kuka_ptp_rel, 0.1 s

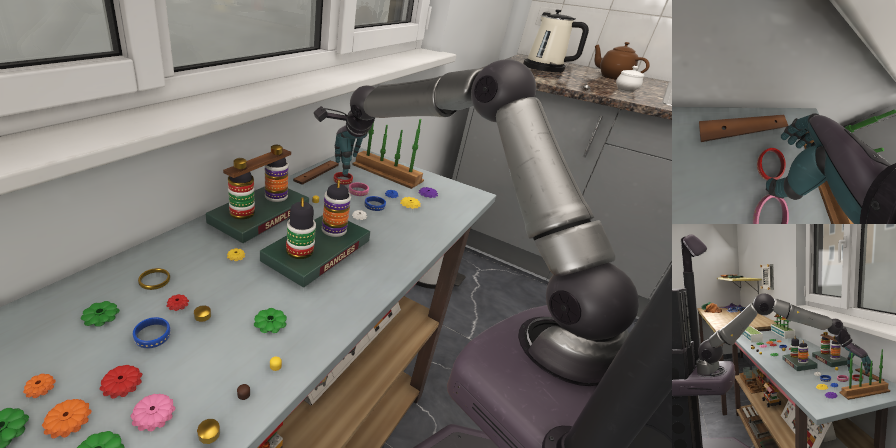R joints 7 50 12 60 -35 39 41, 771 -43 49, 1 0 -100, 92 -38 1, 64, tips 15 7 124, 21 86 126, 4 86 126, -12 87 121, -28 89 109. Torso joints 467. Base. Camera -120 596 536, 69 -49 -53, -54 -84 8

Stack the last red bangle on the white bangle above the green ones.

GRIP(64.5)
